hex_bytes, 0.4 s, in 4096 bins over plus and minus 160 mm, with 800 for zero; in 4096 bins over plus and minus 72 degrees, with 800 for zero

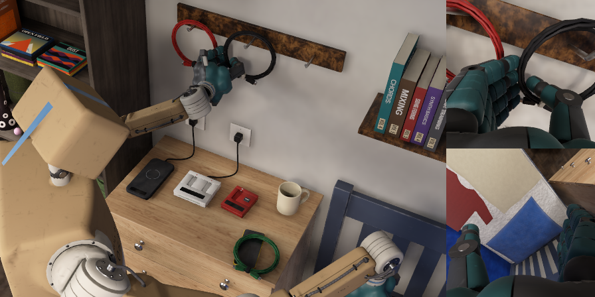R 392 1284 802, 0 100 0, -31 0 95, 156, tips 0 -96 181, 43 93 184, 14 93 184, -14 93 184, -43 93 184. L 54 1054 1582, 33 9 94, 91 -28 -30, 11, tips 0 24 179, 43 -12 184, 14 -12 184, -14 -12 184, -43 -12 184. Camera 1542, 3 67 74, 100 -4 0

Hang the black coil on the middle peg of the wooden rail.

80A7F87FC8008008000008008008008008008008008008008008008008008008007377C9843800800800FFF800800800800800800800800800800800800800800800
